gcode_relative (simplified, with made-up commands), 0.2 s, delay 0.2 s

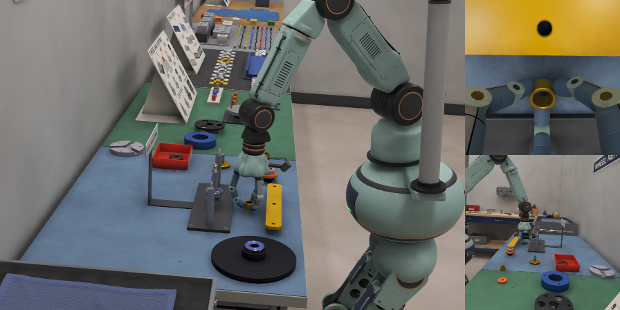R 377 188 882, 1 1 -100, 49 87 1, 23, tips 0 -19 146, 17 10 146, -17 9 146. Base. Camera 353 1841 1648, 4 -93 -36, -100 -7 6

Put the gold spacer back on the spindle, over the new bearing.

G91 G1 X0.4 Y-0.1 Z34.6 A0.0 B0.0 C0.0 S8.1
M100 (index) -1.0 -0.1 -1.0
M100 (middle) 1.1 0.1 0.2
